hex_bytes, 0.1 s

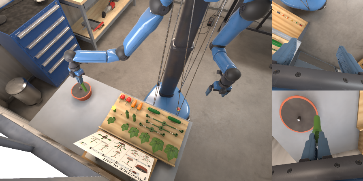R -418 907 594, -4 99 -16, 85 -5 -53, 9. L 519 914 483, 0 100 0, 99 0 -11, 94. Base. Camera 1158, -2 87 49, 100 2 0

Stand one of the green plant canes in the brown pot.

7F474980E82282082AFF1800800800800800800000800800800
